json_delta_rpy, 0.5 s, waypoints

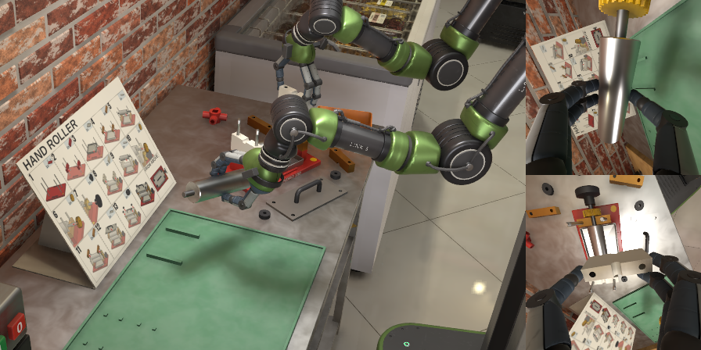R 572 -93 1076, 0 0 -100, -75 67 0, 78, tips 0 -47 145, 12 55 146, -12 41 146. L 684 276 1032, 69 -38 -62, -41 50 -76, 37, tips 0 28 145, 12 -26 146, -12 -26 146. Base. Camera 521 1514 1859, 6 -84 -54, -99 -11 7

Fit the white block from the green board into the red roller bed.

{"right": {"position": {"x": 0.2, "y": 0.3, "z": 0.3}, "rotation": {"roll": -0.1, "pitch": 0.0, "yaw": 0.0}, "grip": 0.50, "thumb": {"thumb_x": 0.0, "thumb_y": 18.5, "thumb_z": -1.1}, "index": {"index_x": 0.0, "index_y": -26.1, "index_z": -1.0}, "middle": {"middle_x": 0.0, "middle_y": -3.8, "middle_z": -0.4}}, "left": {"position": {"x": -0.2, "y": 0.5, "z": 1.3}, "rotation": {"roll": -0.1, "pitch": 0.0, "yaw": 0.0}, "grip": 0.18, "thumb": {"thumb_x": 0.0, "thumb_y": -35.3, "thumb_z": -14.9}, "index": {"index_x": 0.0, "index_y": 28.4, "index_z": -11.4}, "middle": {"middle_x": 0.0, "middle_y": 28.6, "middle_z": -11.7}}, "base": {"forward": -12.2, "left": -65.6, "turn_left": 0.0}}
